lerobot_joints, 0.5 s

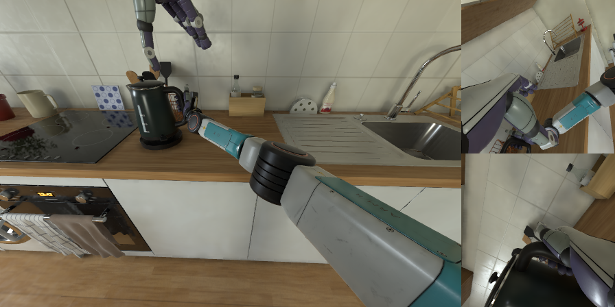R joints 81 -14 -76 30 -78 -14 -113, 767 263 1113, 28 93 23, 96 -27 -6, 0, tips 53 100 78, 21 40 84, 5 36 77, -12 32 70, -28 37 69. L joints 101 46 -48 105 95 -83 15, 493 108 1269, 17 -19 -97, -65 72 -26, 93, tips 15 10 122, 21 -103 119, 4 -105 123, -13 -106 119, -28 -102 98. Torso joints 360. Camera 146 4 1283, 81 3 -58, 4 -100 0
{"right_j1.pos": 81.1, "right_j2.pos": -14.4, "right_j3.pos": -75.5, "right_j4.pos": 30.4, "right_j5.pos": -78.3, "right_j6.pos": -13.5, "right_j7.pos": -113.0, "right_grip.pos": 0, "right_thumb_x.pos": 53.5, "right_thumb_y.pos": 99.8, "right_thumb_z.pos": 77.6, "right_index_x.pos": 20.9, "right_index_y.pos": 39.9, "right_index_z.pos": 84.3, "right_middle_x.pos": 4.6, "right_middle_y.pos": 35.5, "right_middle_z.pos": 77.2, "right_ring_x.pos": -11.7, "right_ring_y.pos": 32.4, "right_ring_z.pos": 69.9, "right_little_x.pos": -27.6, "right_little_y.pos": 37.3, "right_little_z.pos": 68.6, "left_j1.pos": 101.2, "left_j2.pos": 46.4, "left_j3.pos": -47.8, "left_j4.pos": 105.3, "left_j5.pos": 94.7, "left_j6.pos": -83.2, "left_j7.pos": 15.3, "left_grip.pos": 100, "left_thumb_x.pos": 15.0, "left_thumb_y.pos": 10.1, "left_thumb_z.pos": 121.9, "left_index_x.pos": 21.3, "left_index_y.pos": -103.4, "left_index_z.pos": 119.0, "left_middle_x.pos": 4.0, "left_middle_y.pos": -104.7, "left_middle_z.pos": 122.9, "left_ring_x.pos": -12.5, "left_ring_y.pos": -105.6, "left_ring_z.pos": 119.4, "left_little_x.pos": -28.4, "left_little_y.pos": -101.5, "left_little_z.pos": 98.4, "t1.pos": 359.7}

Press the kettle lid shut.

{"right_j1.pos": 80.7, "right_j2.pos": -14.1, "right_j3.pos": -74.5, "right_j4.pos": 31.7, "right_j5.pos": -76.5, "right_j6.pos": -14.1, "right_j7.pos": -114.8, "right_grip.pos": 0, "right_thumb_x.pos": 54.0, "right_thumb_y.pos": 99.7, "right_thumb_z.pos": 77.7, "right_index_x.pos": 21.1, "right_index_y.pos": 38.9, "right_index_z.pos": 79.3, "right_middle_x.pos": 5.6, "right_middle_y.pos": 36.2, "right_middle_z.pos": 71.8, "right_ring_x.pos": -11.6, "right_ring_y.pos": 32.7, "right_ring_z.pos": 66.0, "right_little_x.pos": -27.6, "right_little_y.pos": 37.5, "right_little_z.pos": 66.8, "left_j1.pos": 101.3, "left_j2.pos": 46.4, "left_j3.pos": -47.7, "left_j4.pos": 105.6, "left_j5.pos": 94.7, "left_j6.pos": -83.2, "left_j7.pos": 15.5, "left_grip.pos": 100, "left_thumb_x.pos": 15.0, "left_thumb_y.pos": 9.8, "left_thumb_z.pos": 122.0, "left_index_x.pos": 21.3, "left_index_y.pos": -103.4, "left_index_z.pos": 119.0, "left_middle_x.pos": 4.0, "left_middle_y.pos": -104.2, "left_middle_z.pos": 122.8, "left_ring_x.pos": -12.5, "left_ring_y.pos": -105.6, "left_ring_z.pos": 119.4, "left_little_x.pos": -28.4, "left_little_y.pos": -101.5, "left_little_z.pos": 98.4, "t1.pos": 360.1}
